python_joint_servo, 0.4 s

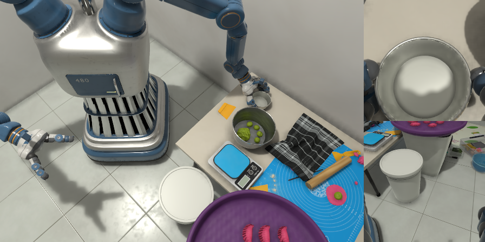R joints 73 88 44 105 -4 19 -33, 430 -116 246, 39 84 -37, 90 -43 -4, 115, tips 0 -72 116, 15 70 117, -15 70 117. L joints 94 88 -5 64 -44 -48 103, 66 691 41, 43 63 -64, 82 -57 0, 86, tips 0 55 116, 15 -53 117, -15 -53 117. Torso joints 6. Camera 736 310 1022, -49 0 -87, 2 100 0
right.servo_j([1.277, 1.529, 0.773, 1.828, -0.067, 0.328, -0.569])
right.gripper.move(0.115)
right.move_thumb(0.000, -0.072, 0.116)
right.move_index(0.015, 0.070, 0.117)
right.move_middle(-0.015, 0.070, 0.117)
left.servo_j([1.636, 1.543, -0.087, 1.113, -0.775, -0.837, 1.790])
left.gripper.move(0.086)
left.move_thumb(0.000, 0.055, 0.116)
left.move_index(0.015, -0.053, 0.117)
left.move_middle(-0.015, -0.053, 0.117)
torso.move(0.006)

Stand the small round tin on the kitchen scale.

left.servo_j([1.629, 1.584, -0.083, 1.031, -0.787, -0.799, 1.822])
left.gripper.move(0.065)
left.move_thumb(0.000, 0.044, 0.116)
left.move_index(0.013, -0.042, 0.117)
left.move_middle(-0.015, -0.044, 0.117)
